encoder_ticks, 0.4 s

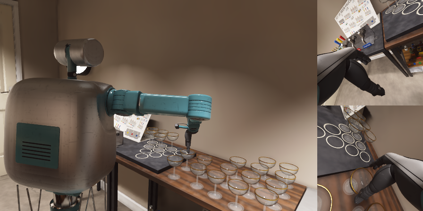R joints 74 98 -87 110 81 -34 8, 414 -487 130, 0 0 -100, 99 13 0, 96, tips 15 -9 124, 21 101 126, 4 103 125. L joints 39 35 -68 142 8 -107 74, 347 115 91, 0 0 -100, -100 0 0, 88, tips 15 5 124, 21 -98 125, 4 -98 125. Torso joints 313. Base. Camera -773 -573 555, 96 22 -16, 23 -97 4
2892,3165,1059,3298,2969,1662,2141,96,15,-9,124,21,101,126,4,103,125,2493,2449,1277,3661,2144,832,2893,88,15,5,124,21,-98,125,4,-98,125,313,0,0,2048

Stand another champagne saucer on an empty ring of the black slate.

2869,3152,1036,3290,2935,1704,2166,85,15,-3,125,21,98,126,4,97,125,2493,2449,1277,3661,2144,832,2893,88,15,5,124,21,-98,125,4,-98,125,313,0,0,2048
